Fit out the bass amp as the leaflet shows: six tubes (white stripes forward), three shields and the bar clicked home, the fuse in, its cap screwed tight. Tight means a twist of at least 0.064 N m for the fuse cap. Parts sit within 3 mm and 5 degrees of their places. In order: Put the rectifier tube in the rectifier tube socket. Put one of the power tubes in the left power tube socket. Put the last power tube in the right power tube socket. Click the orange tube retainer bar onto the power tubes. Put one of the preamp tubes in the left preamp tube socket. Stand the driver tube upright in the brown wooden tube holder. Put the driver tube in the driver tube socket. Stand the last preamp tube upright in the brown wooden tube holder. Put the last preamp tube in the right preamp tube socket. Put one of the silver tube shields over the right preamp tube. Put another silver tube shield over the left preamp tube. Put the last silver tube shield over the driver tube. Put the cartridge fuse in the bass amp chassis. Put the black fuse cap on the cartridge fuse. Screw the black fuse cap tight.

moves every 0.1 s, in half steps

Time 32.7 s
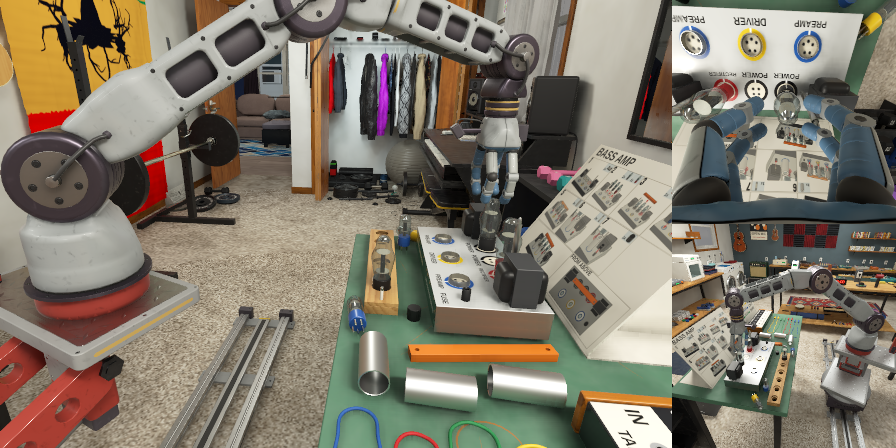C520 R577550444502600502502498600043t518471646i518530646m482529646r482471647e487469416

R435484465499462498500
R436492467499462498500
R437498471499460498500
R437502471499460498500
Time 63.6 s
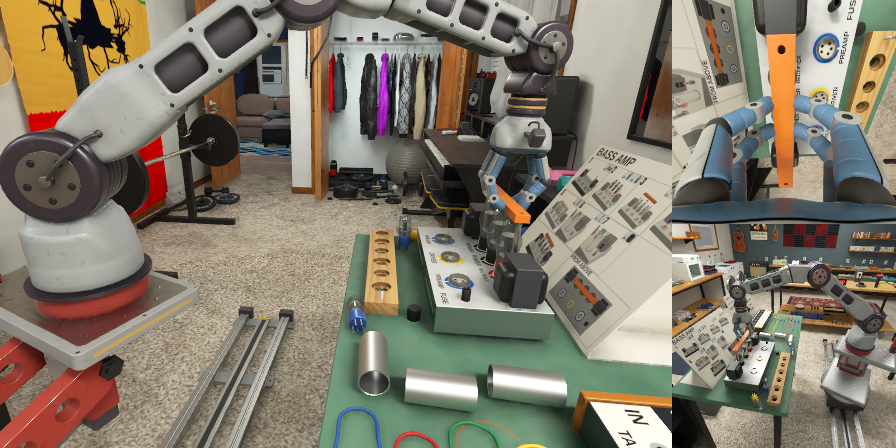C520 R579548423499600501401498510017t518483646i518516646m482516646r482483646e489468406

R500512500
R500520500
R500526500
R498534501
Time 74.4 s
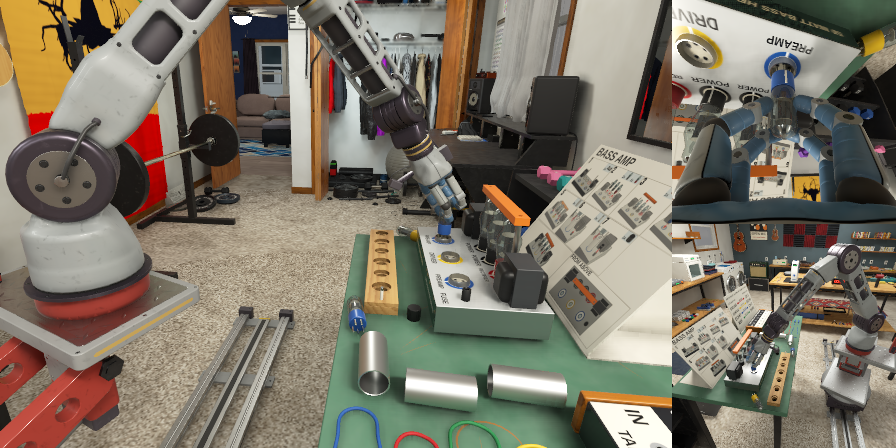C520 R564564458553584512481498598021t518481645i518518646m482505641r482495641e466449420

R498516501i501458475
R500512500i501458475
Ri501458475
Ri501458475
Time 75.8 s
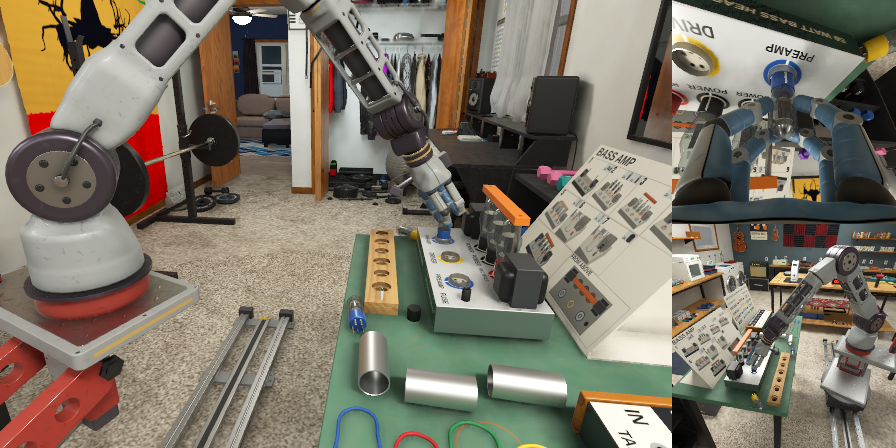C520 R564568458553584512481498598021t518481645i518518646m482505641r482495641e468451420

R503518501i501458475
R504522501i501458475
R504524501i501458475
R504524501
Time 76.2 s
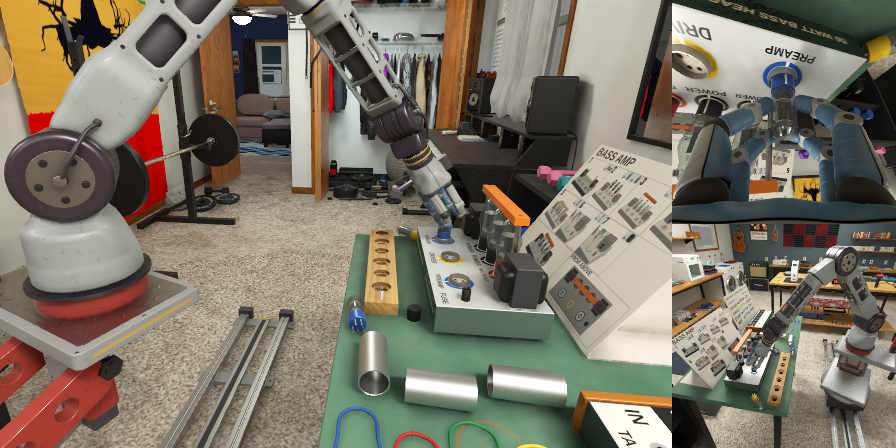C520 R564568458554583513481497598020t517481645i518518646m482505641r482495641e468451421

hold
hold
R504520501
R503514501
R500506500
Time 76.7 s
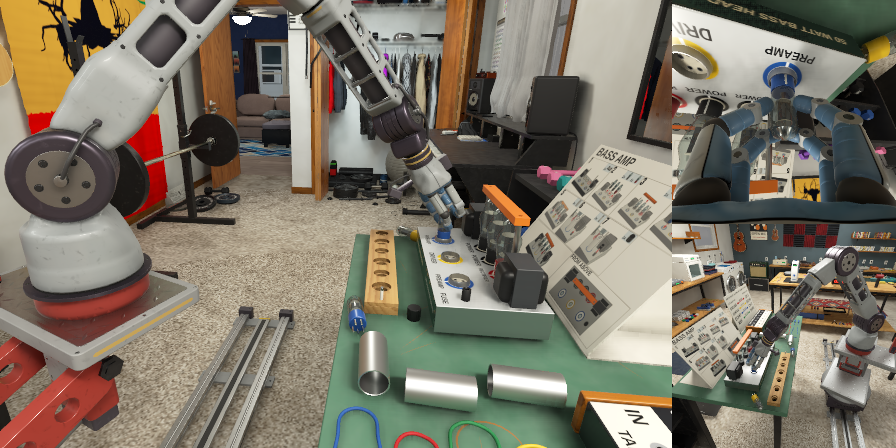C520 R564568458553584513481497598020t517481645i518518646m482505641r482495641e468451421

R500502500
R500500500t501523490i500467483m500479488r500520488
Rt500508497i500488496m500492497r500507497
Rt499500500i500499500m500500501r500500501
Rt499500500i500501500m500500499r500499500
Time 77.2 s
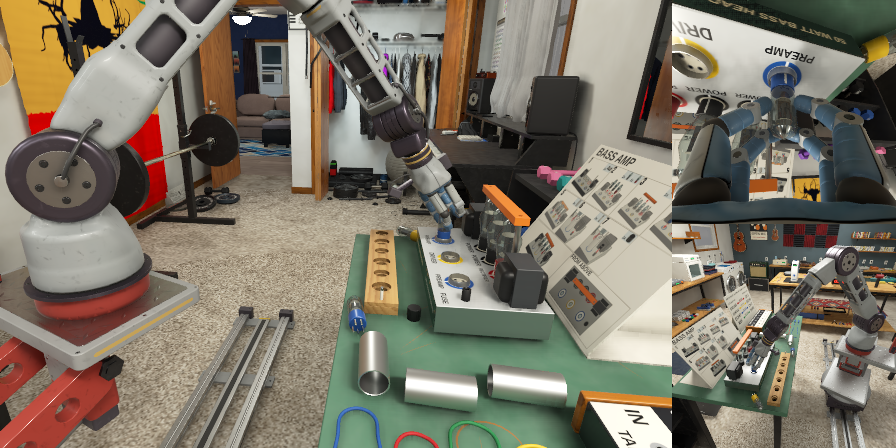C520 R564568458553584513481497598024t517479646i518520646m482506643r482493642e468451420

Rt500500499m500500499
Rt500500499m500500499r500500499
Rt500498500i500502500m500502500r500498500
Rt501494501i500506500m500510502r500490502
R500500500500502500500t501492501i500507500m500515503r500486503
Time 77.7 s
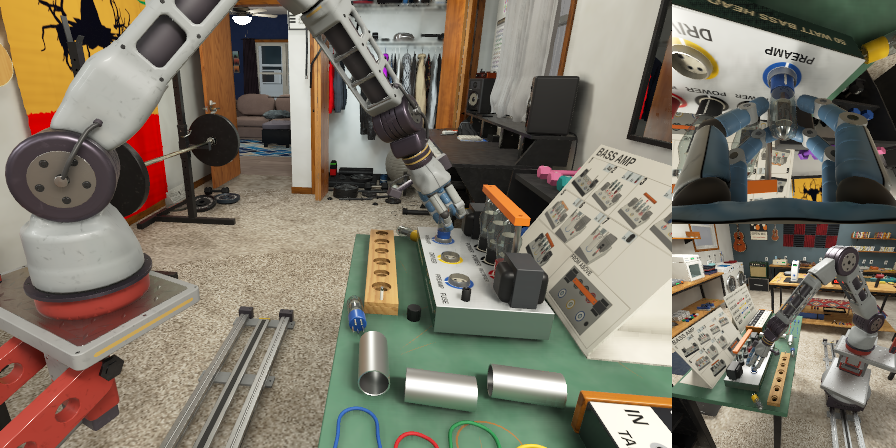C520 R564568458553584513481497598033t518475646i518524646m482512643r482487643e468451420

Rt501495500i500504500m500514503r500486503
Rt501499500m500510502r500490502
Rt500502500m500506502r500494502
hold
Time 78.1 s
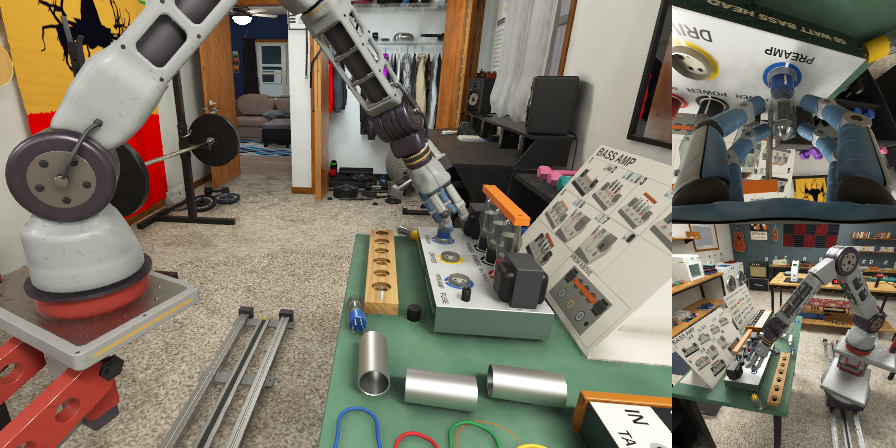C520 R564568458553584512482497598037t518473646i518526646m482525646r482475646e468451421

Rm500502501r500498501
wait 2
R493476498
R487452498
R482430504498506501500t500502500i500496499m500495499r500505499
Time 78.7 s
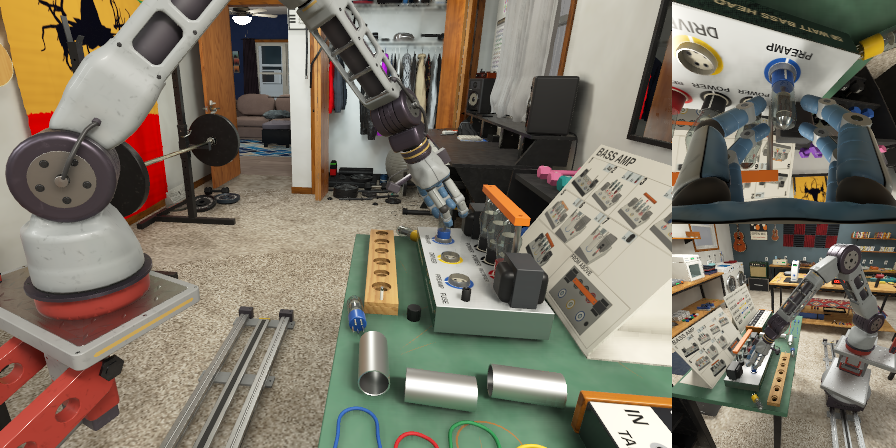C520 R562563458554584512482497598037t518473646i518526646m482526647r482474647e465448419

R484434514494514502500t500500501i500499500m500501500r500499500
R486450534490524501500m500501500r500499500
R493474553485532501500
R495502565482538498500
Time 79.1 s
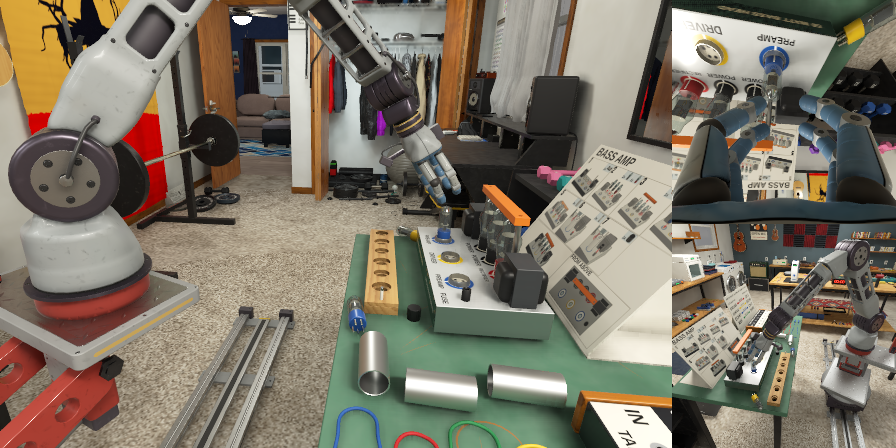C520 R559553463553585499496503600035t518473647i518525646m482526646r482474646e460446424

R492518568484540497500t500501499i500501500
R491534571485538494500
R491540571485538494500
R491546571485538494500
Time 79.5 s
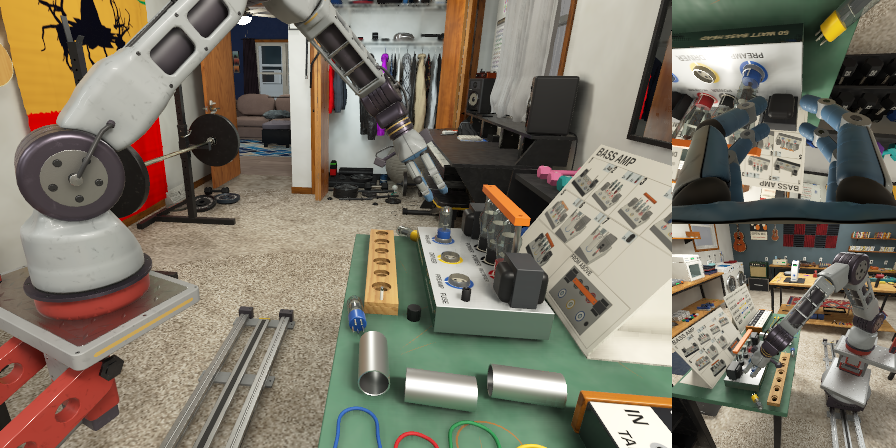C520 R558559477552582476524513596035t518474646i518526646m482526646r482474646e463458440

R489548567485538494500
R489546565487538492500
R485546562487538492500
R484542558489538491500
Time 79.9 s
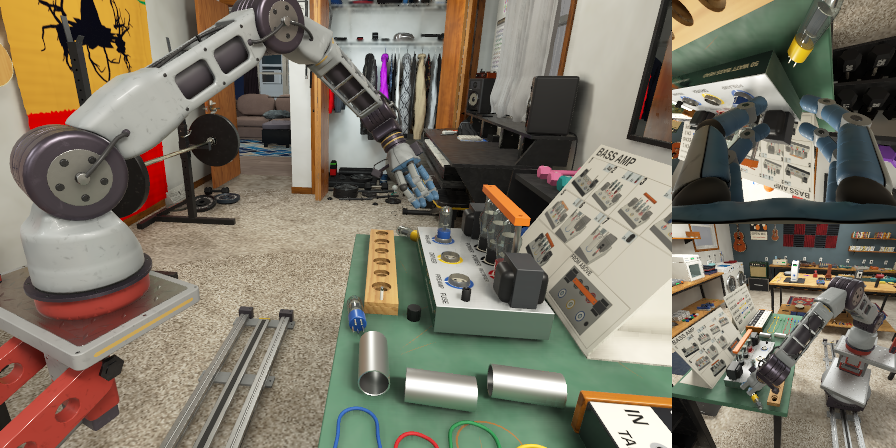C520 R555568489546577455549520585035t518474646i518526646m482526646r482474646e468477457

R485540554489538491500
R485534548489538491500
R485532541489536493500
R488528525492526494500
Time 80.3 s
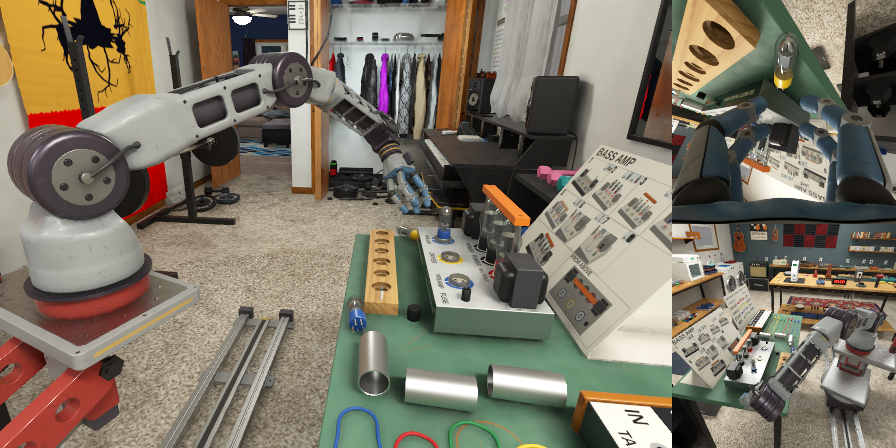C520 R551575499535571439571523567035t518474646i518526646m482526646r482474646e471502468

R493526511495516498500
hold
R500506500
hold
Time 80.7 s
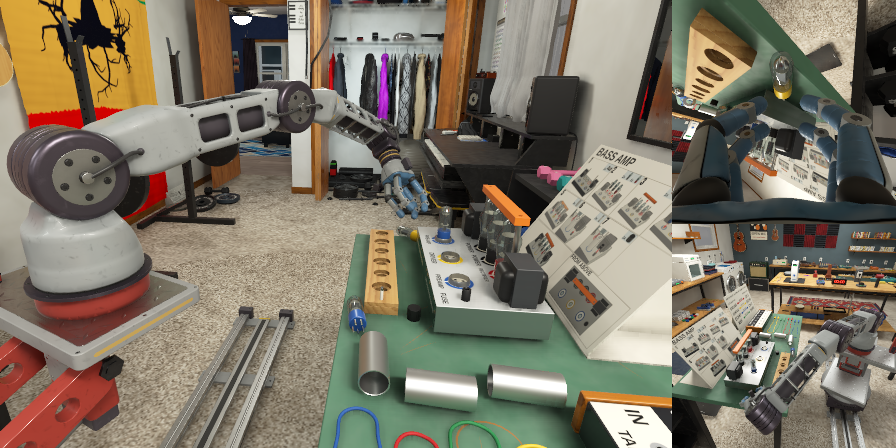C520 R550578500531569435576524561035t518474646i518526646m482526646r482474646e471512471

hold
hold
R500516494
R498530488501502497500
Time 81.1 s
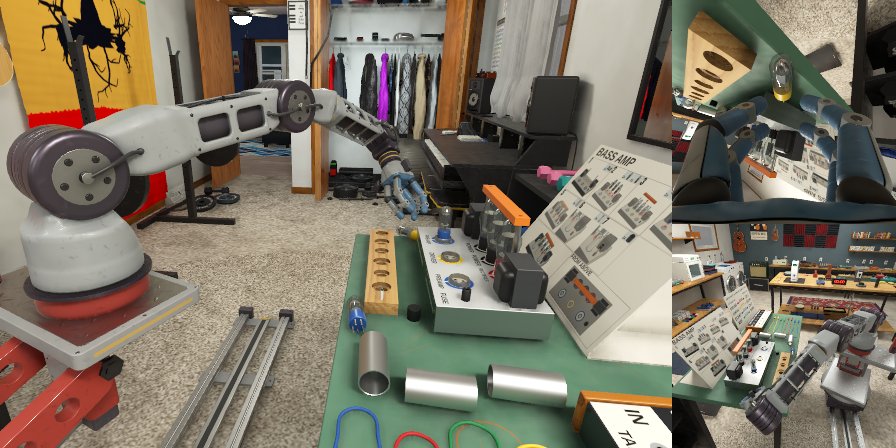C520 R550580499532569435575524561035t518474646i518526646m482526646r482474646e471512471

R499540484
R499538484
R501534485
R502526487
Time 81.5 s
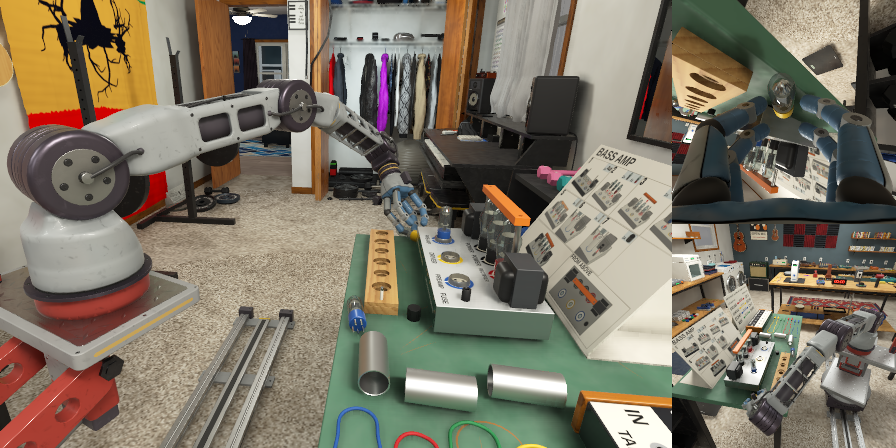C520 R550587496532569435576523561035t518474646i518526646m482526646r482474646e472512470

R501516491
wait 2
Ri500499500m500499500r500501500
Rt500504500i500496500m500495500r500505500
Rt500508500i500492500m500492500r500508500
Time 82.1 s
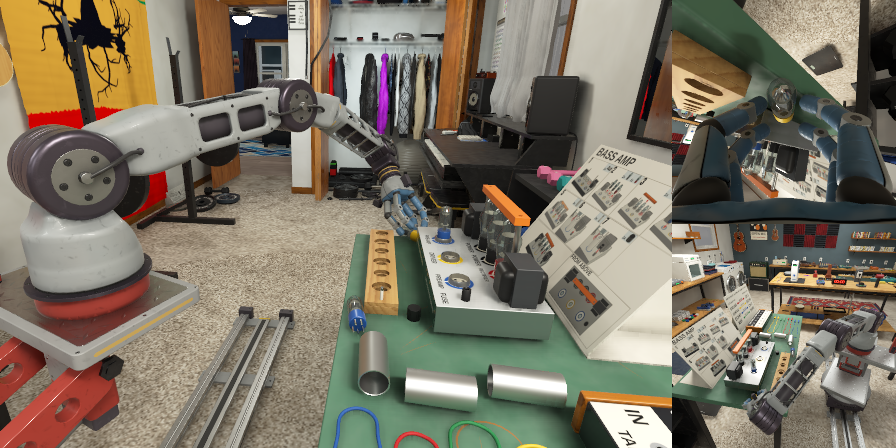C520 R550589495532569435576522561033t518475646i518525646m482525646r482475646e473511470

Rt500510500i500490500m500489500r500510500
Rt500510500i500489500m500490500r500510500
Rt500505498i500491497m500492497r500508497
Rt500512494i500480491m500485492r500516492
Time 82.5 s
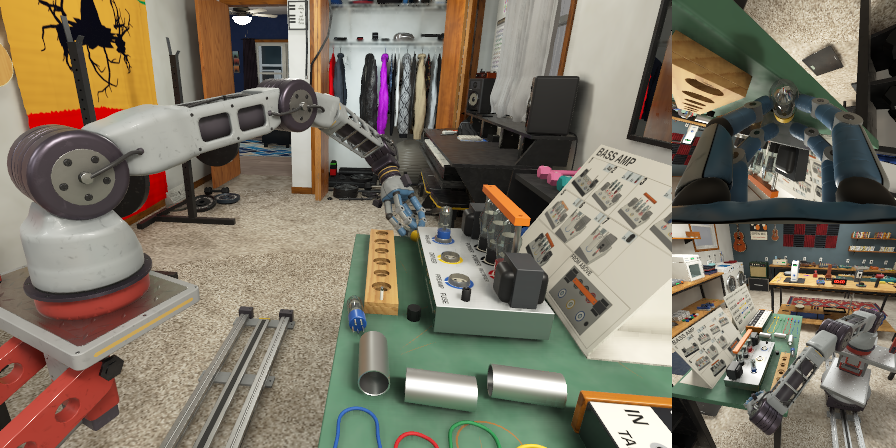C520 R550589496532569435576523561023t518481647i518520648m482513646r482487646e473511470

Rt500519490i500471485m500479487r500521487
Ri500474487m500484491r500516491
Rt500522491i500471487m500484493r500515493
R500498500m500485493
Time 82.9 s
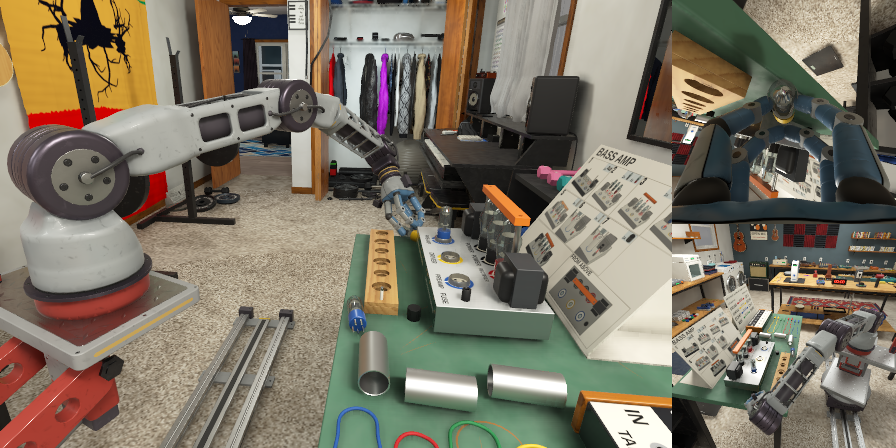C520 R550589495532569435576523561022t518481646i518519646m482505641r482495641e473512470

R500488500
R500476500
R500472500
R501476502
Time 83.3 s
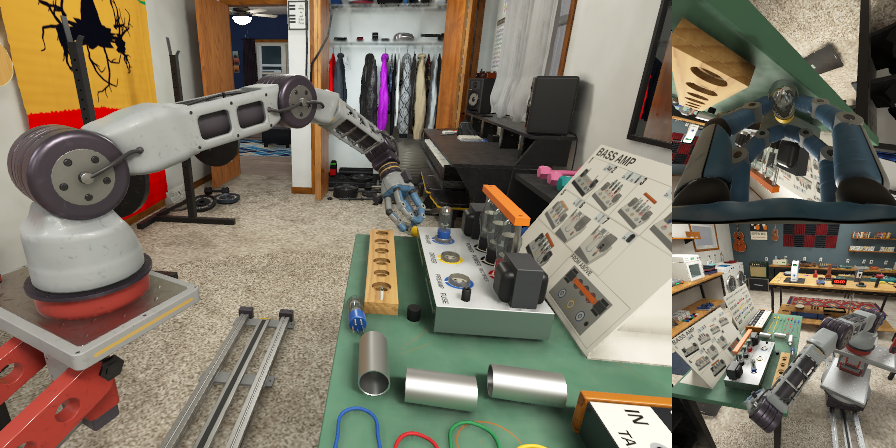C520 R550585495532569435576522561022t518481646i518519646m482505642r482495642e472509469

R501486502
hold
R500498500
hold
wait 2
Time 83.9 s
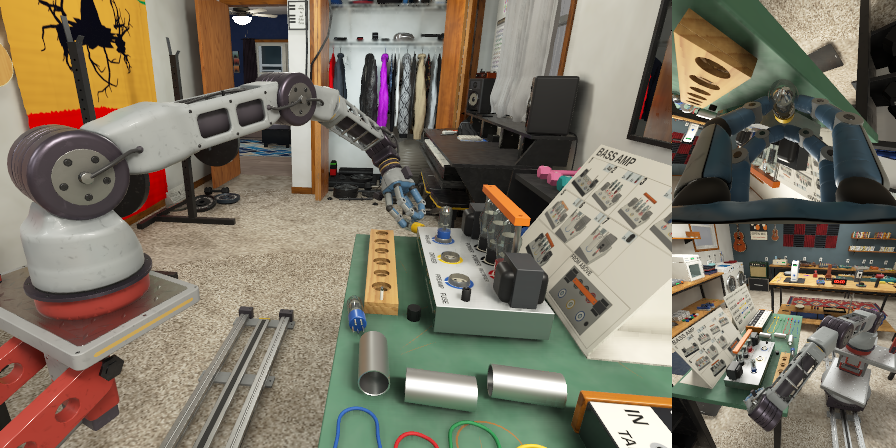C520 R550583496532569435576523561022t518481646i518519646m482505642r482495642e472508469

R494496500504498507500
R485490499508496516500
R480480496513494525500
R477480495517492530500
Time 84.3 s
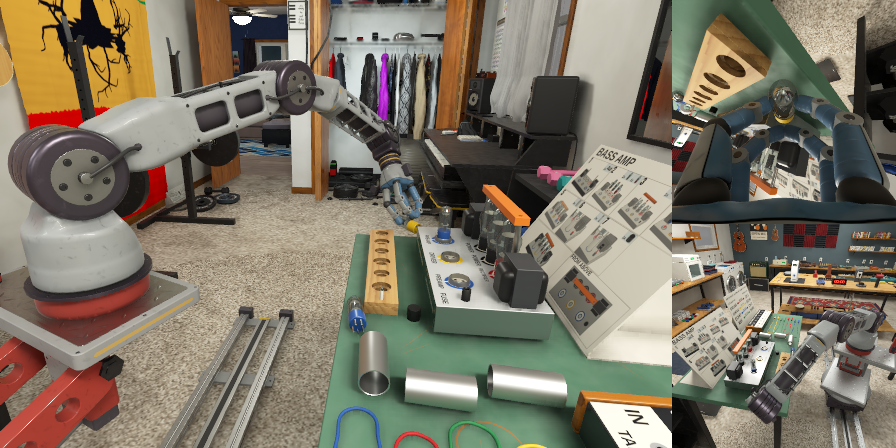C520 R547581495525576440571528565022t518481646i518519646m482505642r482495642e472502467

R477478493520492533500
R477480493520492533500
R480480490520492533500
R483480489522492533500
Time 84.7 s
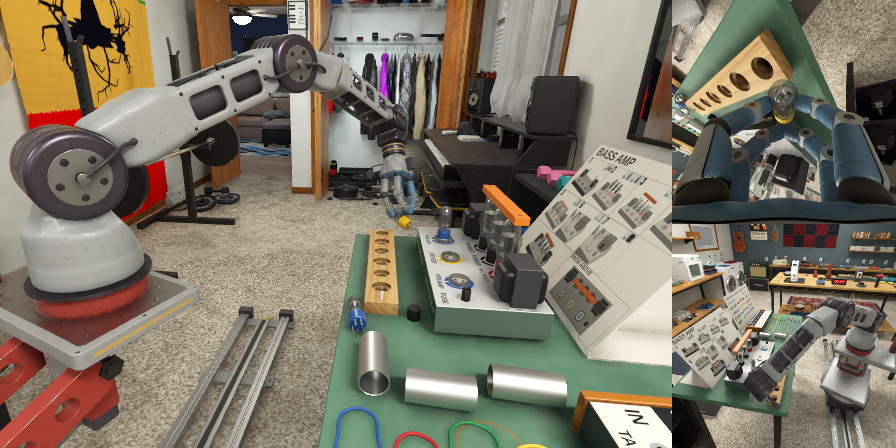C520 R542577494510588453560533573021t518481646i518519646m482505642r482495642e473492461

R483484489522492535500
R485486488524492534500
R487488487524492532500
R489488487524492532500
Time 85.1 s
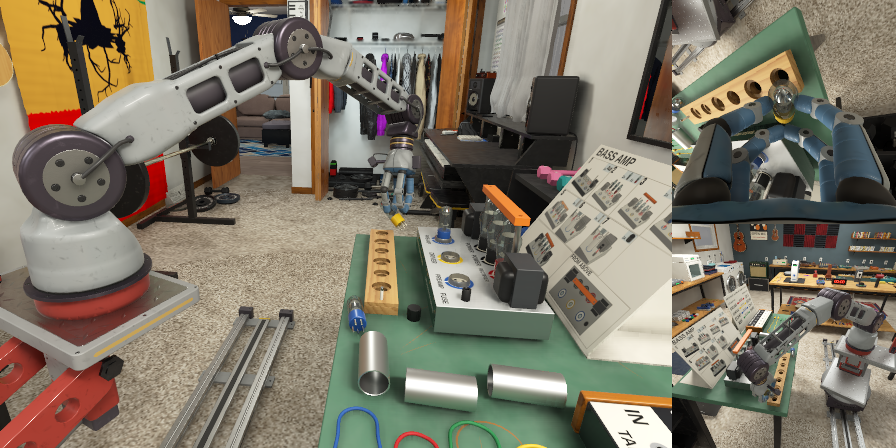C520 R538575492492594467547533582021t518481646i518519646m482505642r482495642e476486454

R490492489524492532500
R492492490524492532500
R494494489524492532500
R495496491526492531500
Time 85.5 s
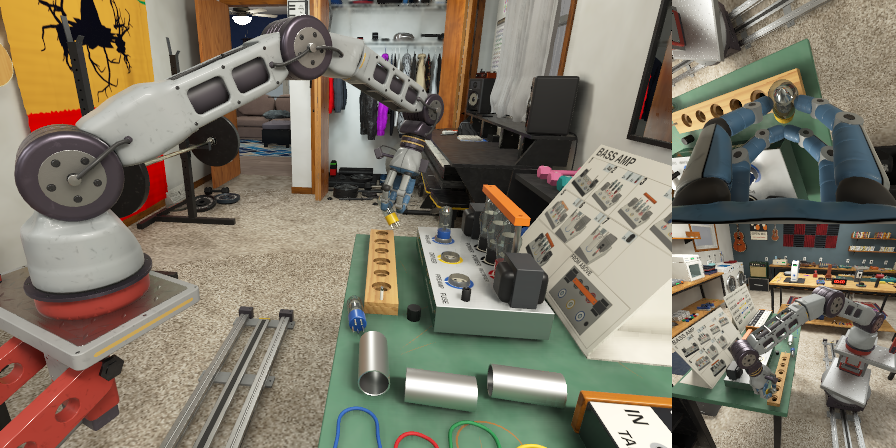C520 R536573491472594482535527590021t518481646i518519646m482505642r482495642e481486449

R495496491525490529500
R495500491525490529500
R497502492526490531500
R499504492526492531500
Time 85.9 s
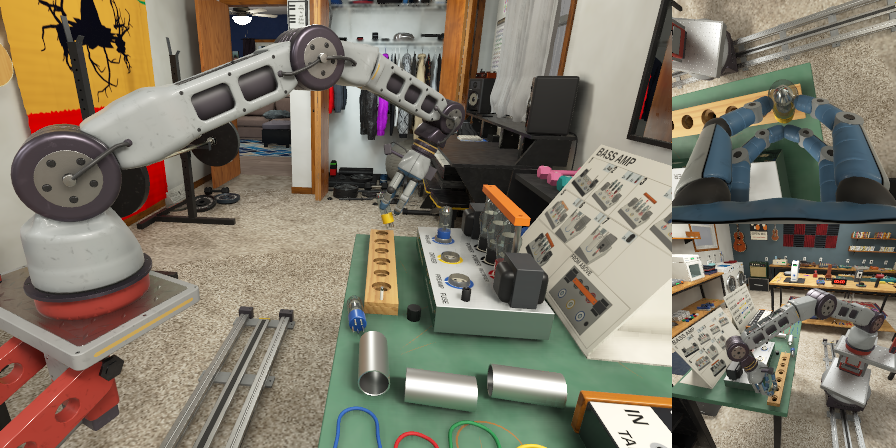C520 R535573489454589496524517596021t518481646i518519646m482505642r482495642e487490444

R500504494526492531500
R499506496525490529500
R501508497522490528500
R499510498522492526500
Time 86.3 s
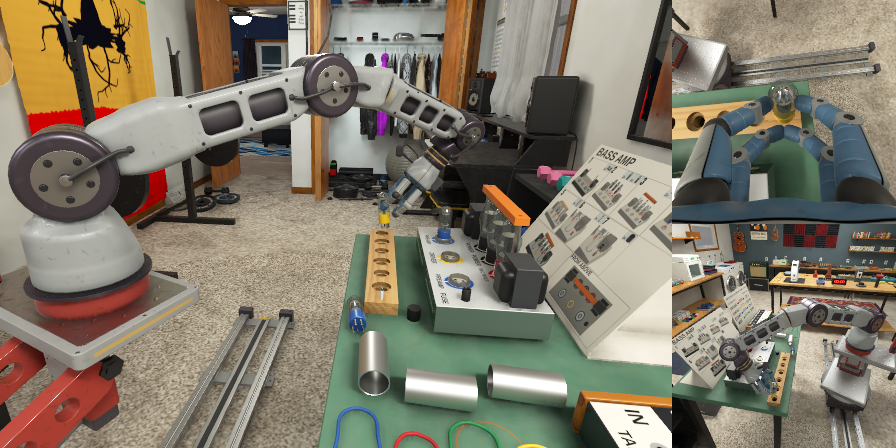C520 R534574489437577506515505599021t518481646i518519646m482505642r482495642e493501441

R501516497518494521500
R499518498511496513500
R500514500504498507500
hold
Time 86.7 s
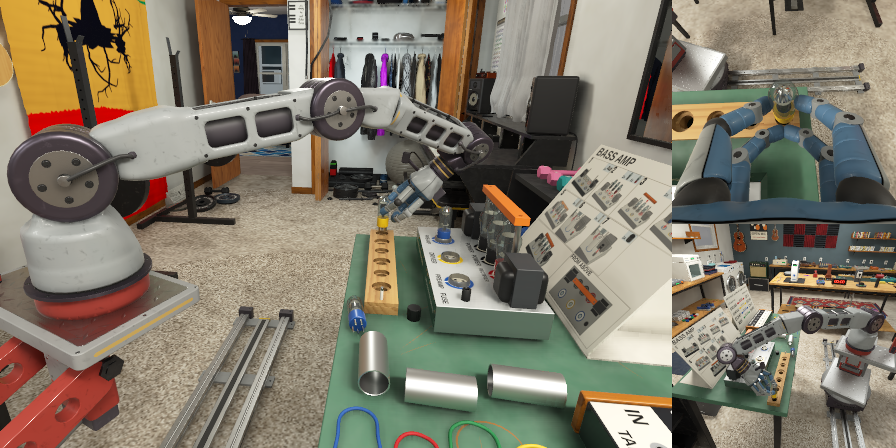C520 R534576489431571509512499599021t518481646i518519646m482505642r482495642e496511439

R501500502
hold
hold
hold
R499510498500504500500
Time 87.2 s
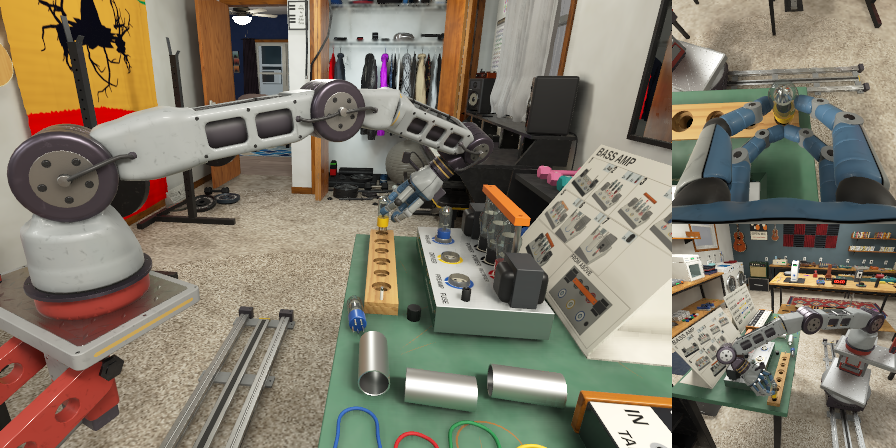C520 R534576489431571509512499599021t518481646i518519646m482505642r482495642e497512439

R499520498500508500500
R499524498
R499522498500504500500
R499520498
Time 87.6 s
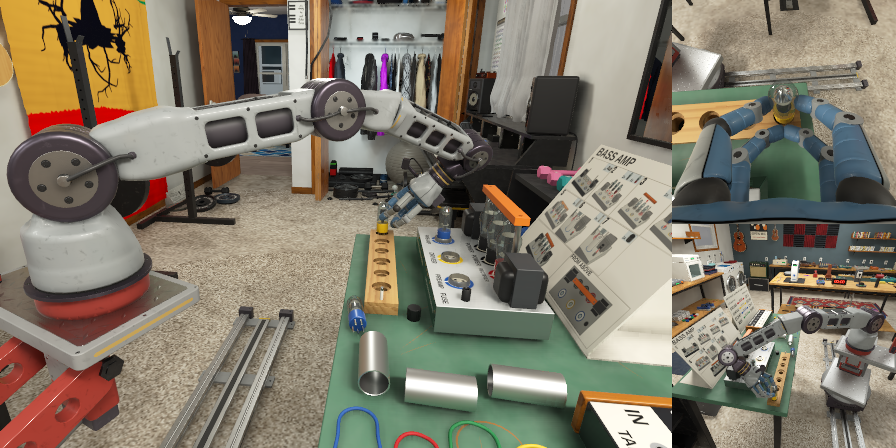C520 R534581489431571512516499599021t518481646i518519646m482505642r482495642e497511439

R500516500500502500500
R500512500
R500504500
hold
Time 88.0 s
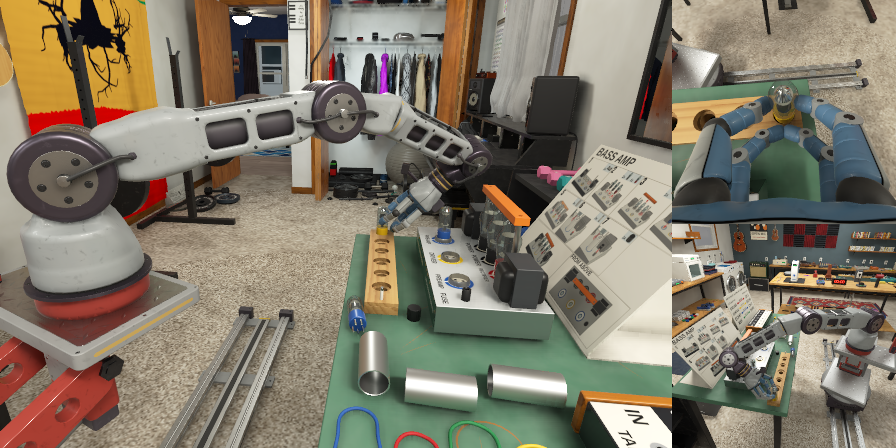C520 R534583489431571513517499599021t518481646i518519646m482505642r482495642e497512439

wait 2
Rt500511496i500484494m500492496r500508496
Rt500499500i500499500m500499500r500501500
Ri500501500m500501500r500499500
hold
Rt500500499i500501500r500499500
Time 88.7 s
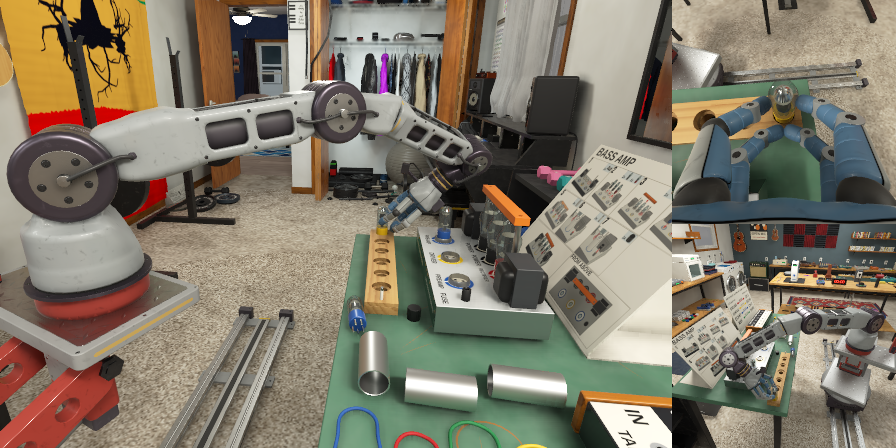C520 R534583489431571513517499599026t518479646i518521647m482507642r482493642e497512439

Rt500499500m500501500
Rt500495500i500504500m500505501r500495501
Rt500492501i500507500m500515503r500485503
Rt500494500m500516503r500484503
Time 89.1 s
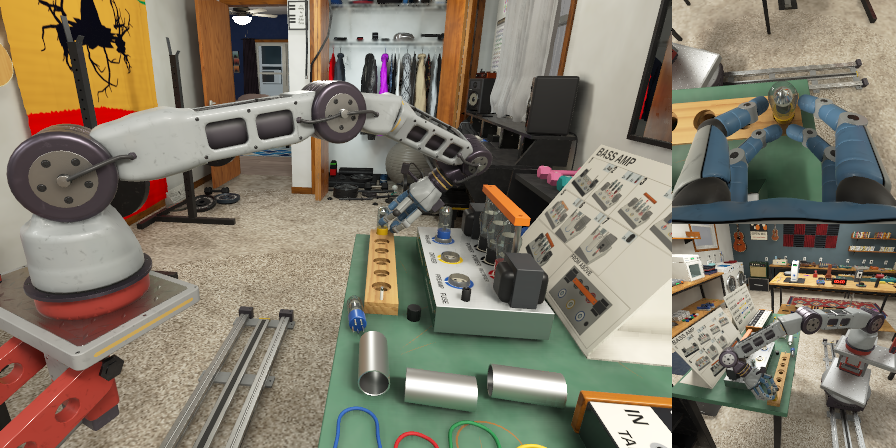C520 R534583489431571513517499599034t518474647i518525647m482513643r482487644e497512439

Rt500498500i500503500m500513503r500487503
Rm500508502r500492502
Rr500496501
R500500500499502496500
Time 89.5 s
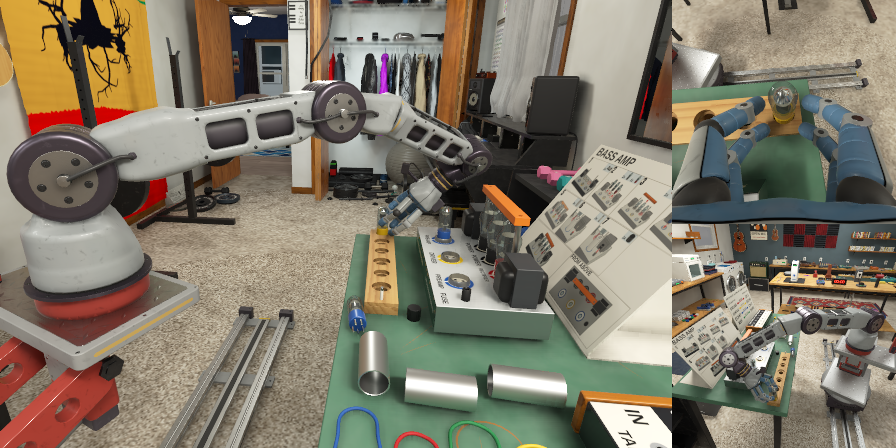C520 R534583489431571513517499599040t518472647i518528647m482526647r482474647e497512439

R499498498498504488500r500499500
R499496498495508479500m500501500
R501494497494510470500
R499494496492512465500
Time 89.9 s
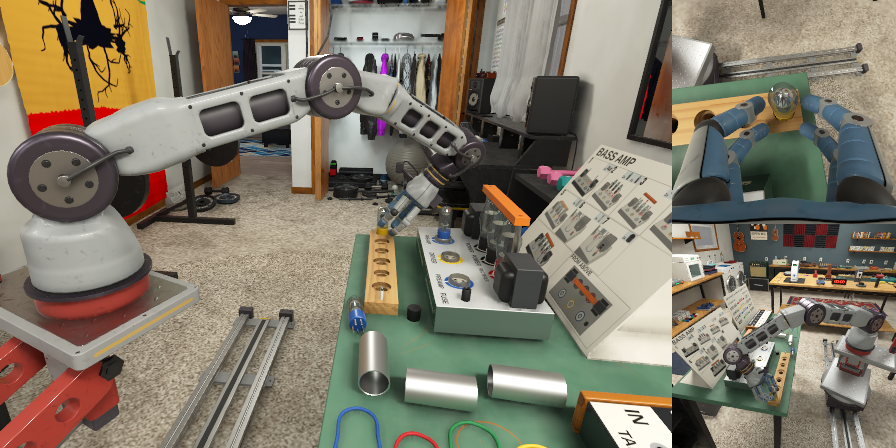C520 R535583488441580514522499598040t518472647i518528647m482527647r482473647e494499438

R497490497491512461500
R495490498489514462500
R497492497487514462500
R495492498487512462500
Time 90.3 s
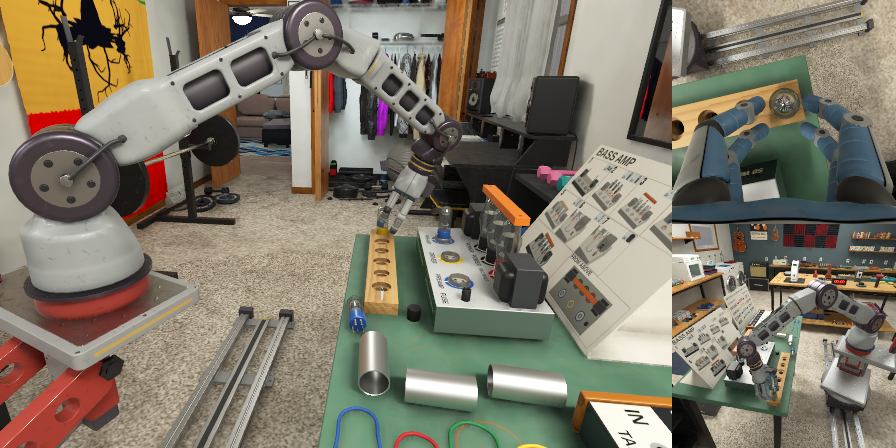C520 R535582488465593512531499595040t518472647i518528647m482527647r482473647e485480438

R494492500487512462500
R496492499487512462500
R496494499485514463500
R494494500483514463500
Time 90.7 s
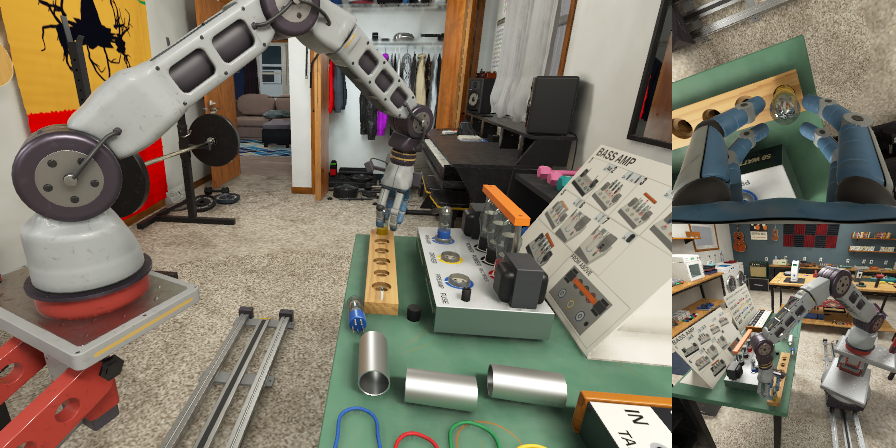C520 R534580487491599505539499592040t518472647i518528647m482527647r482473647e475467439

R492494503483514463500
R492494503481512464500
R492496503481512464500
R494496502480514467500
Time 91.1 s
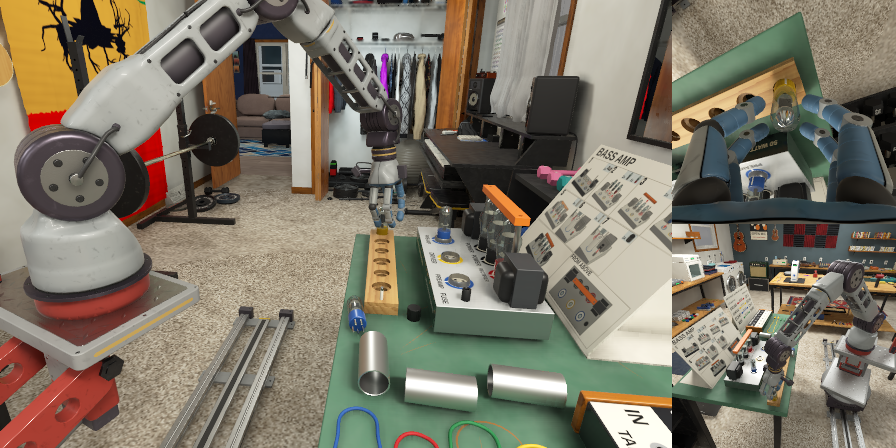C520 R534579487515599493548499588040t518472647i518528647m482527647r482473647e466462443

R492496503480514467500
R494498502480514467500
R492498503478512467500
R495498504482510472500
